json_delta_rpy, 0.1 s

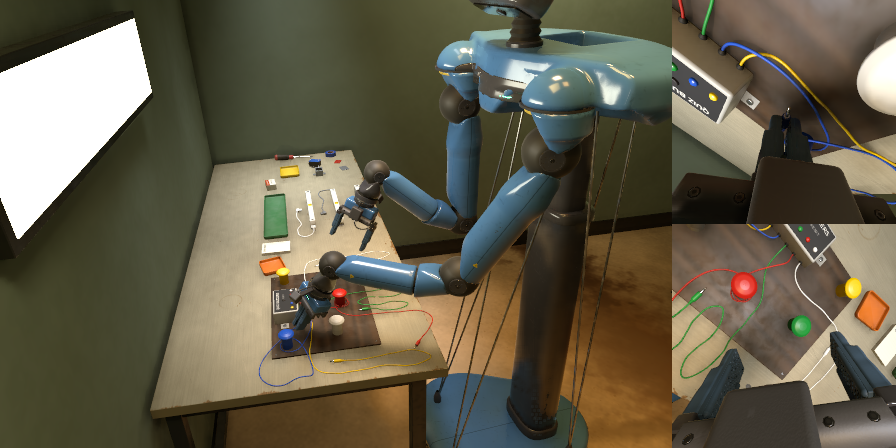R 417 -241 947, 43 -3 -90, 71 -60 36, 94. L 611 -61 806, 46 -17 -87, -28 90 -33, 7. Base. Camera 695 1098 1706, -16 -87 -46, -97 22 -7

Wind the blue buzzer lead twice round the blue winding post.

{"left": {"position": {"x": -4.3, "y": 16.1, "z": 2.1}, "rotation": {"roll": 1.7, "pitch": -0.7, "yaw": -3.5}, "grip": 0.00}}
